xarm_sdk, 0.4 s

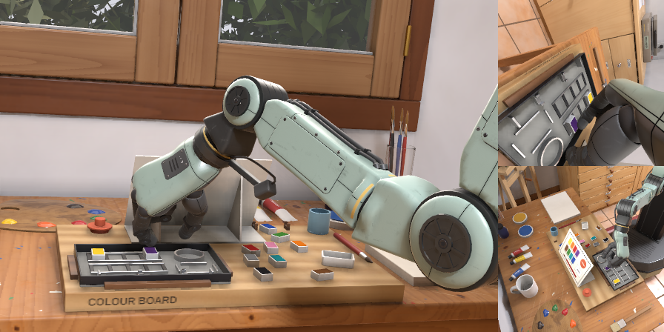R 683 71 73, 50 -37 -78, 36 91 -20, 18, tips 19 30 149, 20 83 150, 8 52 88, -14 48 79. Base. Camera -205 643 397, 76 -62 -20, -61 -79 9
arm.set_servo_cartesian([683.0, 71.2, 72.6, -165.4, 36.4, 167.3])
arm.set_gripper_position(135)
arm.move_thumb(19.2, 29.9, 148.9)
arm.move_index(20.3, 82.7, 150.0)
arm.move_middle(8.0, 51.7, 87.7)
arm.move_ring(-13.7, 48.3, 79.3)
base.move(0.0, 0.0, 0.0)

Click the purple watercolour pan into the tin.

arm.set_servo_cartesian([682.9, 70.9, 66.0, -165.4, 36.4, 167.2])
arm.move_thumb(19.1, 29.8, 148.9)
arm.move_index(19.9, 82.6, 149.9)
arm.move_middle(8.1, 52.7, 89.2)
arm.move_ring(-13.7, 48.3, 79.4)
base.move(0.1, -0.2, 0.0)
